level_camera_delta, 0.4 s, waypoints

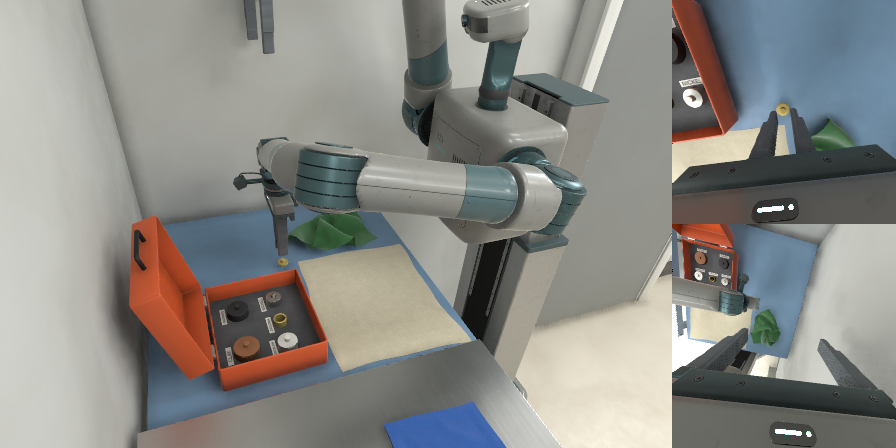R -169 235 1068, 0 100 0, -39 0 92, 128. L -126 693 895, 0 100 0, -31 0 95, 23. Base. Camera 749, 1 57 82, 100 -2 0

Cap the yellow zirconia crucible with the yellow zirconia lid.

R500500500 L501533498500500500500 B500500500
